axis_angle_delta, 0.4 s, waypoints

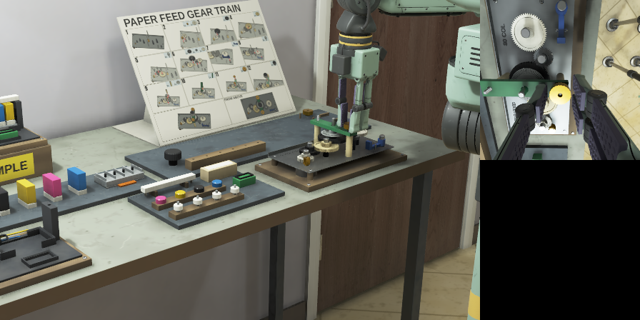R 519 6 107, 0 0 -100, -100 -1 0, 31. Base. Camera -506 1156 570, 72 -61 -34, -64 -77 1

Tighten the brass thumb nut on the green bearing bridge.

position: 0.0 0.0 -0.1; rotation: 0.00 0.00 1.00 42.8
base: 0.0 0.0 0.0
